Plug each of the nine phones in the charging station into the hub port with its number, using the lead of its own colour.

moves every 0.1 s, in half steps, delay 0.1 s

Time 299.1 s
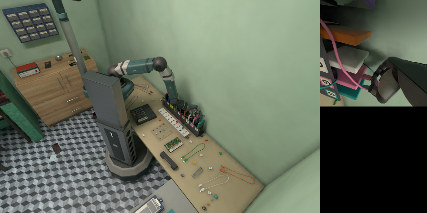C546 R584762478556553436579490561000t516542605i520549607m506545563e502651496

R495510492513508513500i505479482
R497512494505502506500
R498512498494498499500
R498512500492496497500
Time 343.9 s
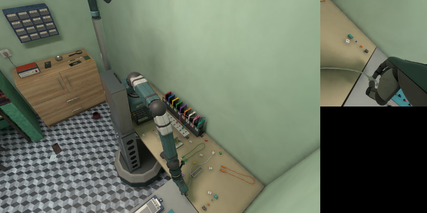C546 R539795342495600497553500415002t518534606i519557608m507545562e500668412

R471546469496502502500t501507496i502491494
R480542478498500502500t501506497i502492495
R489538487
R493534495
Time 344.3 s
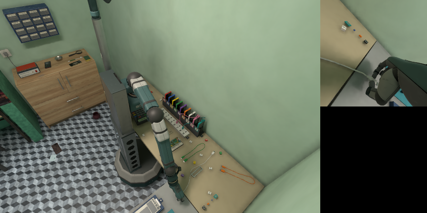C546 R533804337493600496553500415002t519534606i520557608m507545562e496680410

R496530498
R498516500
hold
R500500500500500500500
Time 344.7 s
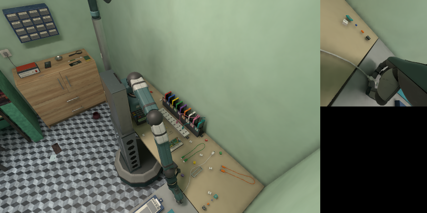C546 R533809336492600496552500415002t519534606i520557608m507545562e496687410

hold
hold
Rt500505498i500494497
Rt500502499i500498499
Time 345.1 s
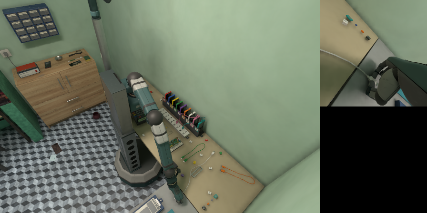C546 R533810336492600496552500415002t519534606i519557608m507545562e496687410

Rt500499500i500501500
Rt500497500i500503500
Rt500494500i500505500
Rt499491500i499510499m500499505
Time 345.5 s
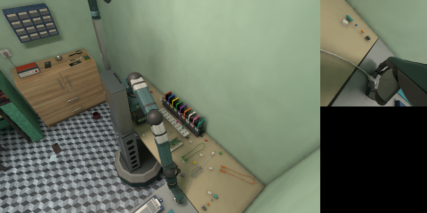C546 R533810336492600496552500415005t518532606i519559608m507545562e496687410

Rt499496500i499507500m500499506
Rm500500506
Ri499501500m500500506
Rt500501500m500500506
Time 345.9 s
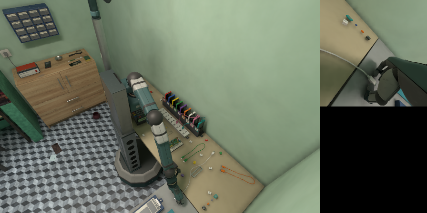C546 R533810336492600496552500415014t518526606i518567608m507544569e496687410

hold
hold
hold
hold
R500480500
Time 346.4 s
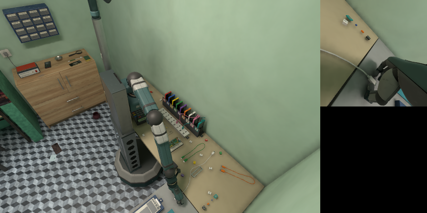C546 R533810336492600496552500415013t518527606i517567607m507544574e496687410

R504464504
R520462522500500496500
R539472544501500494500
R557484562503500492500
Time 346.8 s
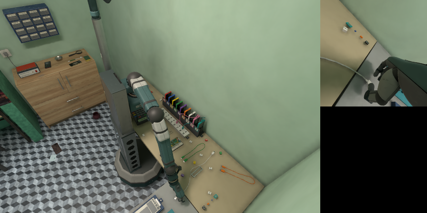C546 R536803339495600496552499415013t518527606i517567607m507544574e497680410

R568492573505498489500
R575498581505498489500
R577498580507498487500
R575500581507498489500
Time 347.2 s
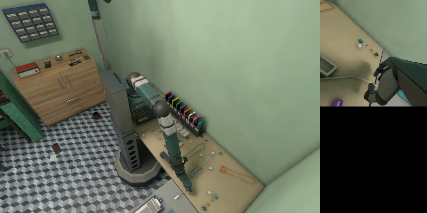C546 R553802357504600499553498416013t518527606i517567607m507544574e508673416

R575498581507496489500
R575498583507496489500
R575498583507498487500
R575498583507498487500
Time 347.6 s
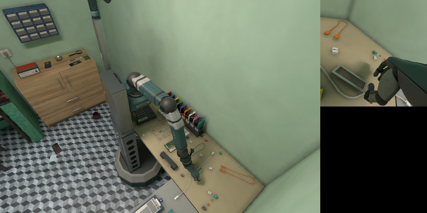C546 R569801375512599504555497417013t518527606i517567607m507544574e517672424

R575498583509496489500
R577498582509496491500
R575498583509496491500
R575498583509496489500
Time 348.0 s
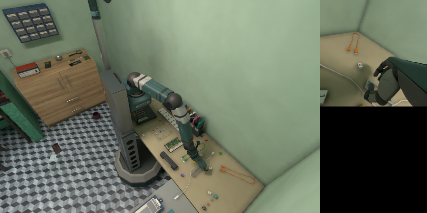C546 R586801392519598511557498418013t518527606i517567607m507544574e526672433

R575498581509498489500
R570498577509498491500
R561498568509498493500
R548498553507498493500
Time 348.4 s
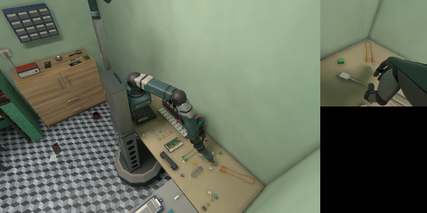C546 R600800407525595517559499419013t518527606i517567607m507544574e531673440

R532498537
R516500520502500498500
R509500511502500500500
hold
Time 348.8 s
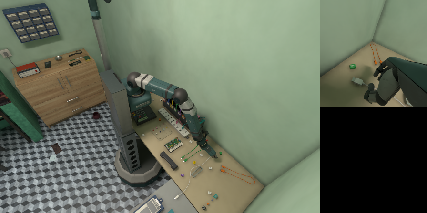C546 R606800413527594520559500419013t518527606i517567607m507544574e534675445

hold
hold
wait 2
R516514514500496500500
R531528527500494500500
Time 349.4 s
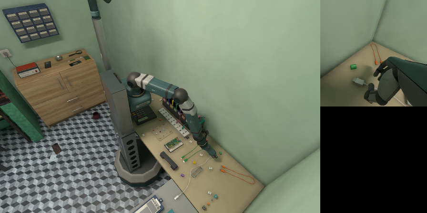C546 R606800414527594521560500420013t518527606i517567607m507544574e534675445

R533534529500494500500
R524532522500494498500
R513528511
R505524506
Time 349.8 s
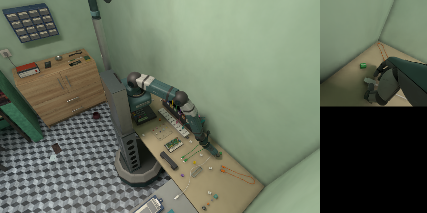C546 R612808419526594522563500422013t518527606i517567607m507544574e536684449

R500514502500500500500
hold
R498500500
hold
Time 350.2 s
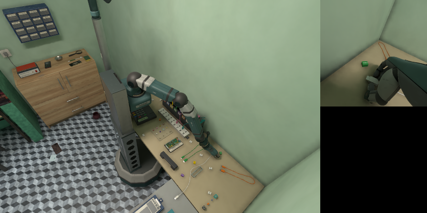C546 R613810419526594522563500423013t518527606i517567607m507544574e536687449

Rt500505500i500495500
R500504500
R500508500
R500508500i501495500
Ri501495500
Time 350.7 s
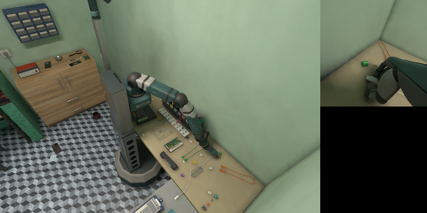C546 R613810420527594522563500423007t518531606i518563608m507544574e536688449

Rt500502500
Rt500501499i500498499
Rt500508496i501493496m500500498
Rt501515493i502487492m500500497
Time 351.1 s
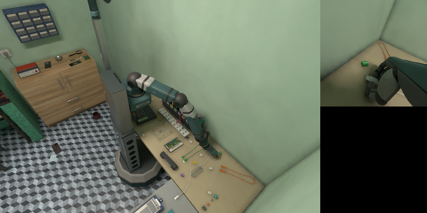C546 R613810419527594522563500422005t518531606i518559607m507544574e536688449

Rt501516492i503486491m500500497
Rt501517492i503484491m500500497
R498506500502502500500t501517491m500500497
R500506500507510491500i503483491m500500497
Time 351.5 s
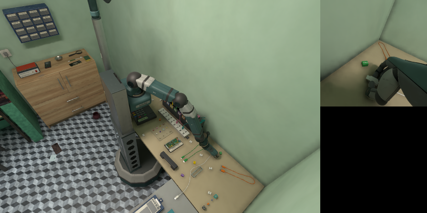C546 R613810419527594522563500422004t519533606i519560607m507544570e536688449

R502506500512520483500m500500497
R504504500516526476500
R504504498517528474500m500500497
R506506497517526470500
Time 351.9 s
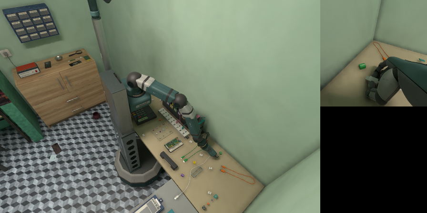C546 R614810419543587525551499414004t519533606i520559608m507544567e535689449

R506506497517524468500i502484489m500500497
R506506497517522466500
R506504497515520466500
R504500498511514473500
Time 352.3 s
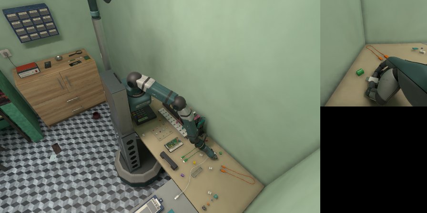C546 R616810418566571524535500406004t518533606i519559608m507544563e534695449

R502492498506508481500
R502484500503504490500
R500478500t501513493i502486492m500501499
R500486500t501509495i502490494
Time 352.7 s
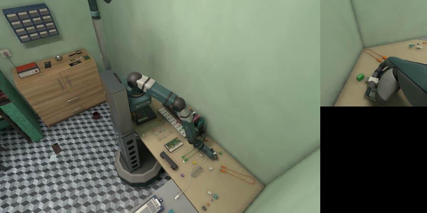C546 R617807418575562523529500404004t518533606i519559608m507544563e534698449

Rt500507496i499492495
Rt501507496i497492495
hold
hold
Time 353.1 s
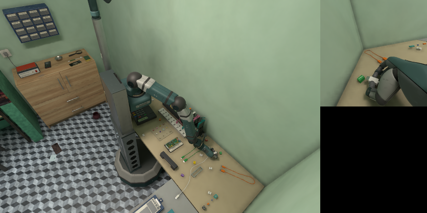C546 R617806418575562523529500404004t518533606i518560608m507545562e534696449

hold
hold
hold
R498490498t500508496i501490495
R498482496500500502500t501510495i502489494
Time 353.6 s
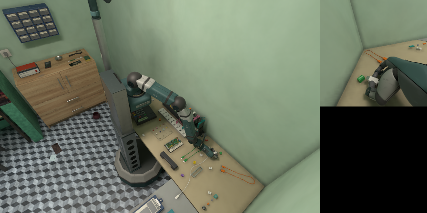C546 R617805418575562523529500404004t519533606i518560608m507545562e534695449

R493474493498500504500
R489466489498500504500
R484452484499500506500
R480436478497500508500
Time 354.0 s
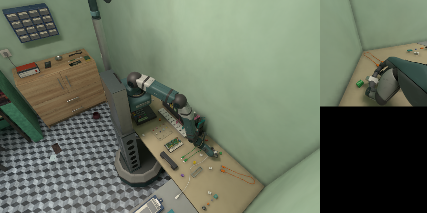C546 R615799416573564522529500404004t519533606i519559608m507545562e535689448

R473422471497502510500t501512494i502487493
R464414464497502512500t501514492i502485491
R457404456495502515500t502517491i502483489
R453396453496502517500t502519489i501482487
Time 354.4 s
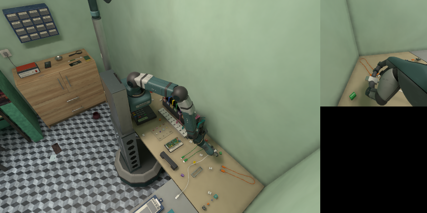C546 R608782409568570519527500404004t519533606i521559608m507545562e533669444

R448390445496504517500t503521487i503479485
R443386440495506515500t502524484i505478483
R439388434495506515500t502524484i505478484
R436390430498506516500
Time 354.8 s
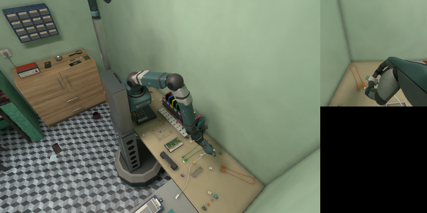C546 R595758397561578514524499403004t520533607i518559608m507545562e523644440

R436392426498508516500
R436394422497508514500
R435396420497508512500
R438398422497508512500
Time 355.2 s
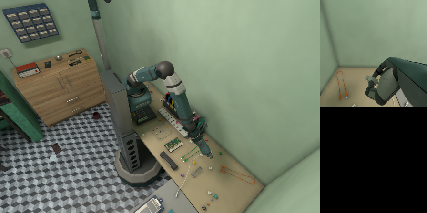C546 R581735381553585509518500402004t520533607i518559608m507545562e509625440

R442398424499508512500
R446400427499506512500
R451398437499504510500t501522486i505480486
R456396448499504508500t500518488i504483488
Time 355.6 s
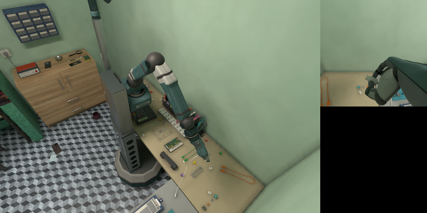C546 R568714365545589506513500401004t520533607i518559608m507545562e496614443

R463400470499500508500t499514491i503486491m500501499
R471406489499498510500t499511493i502489493
R479412510501494508500
R483418530501494508500m500499501
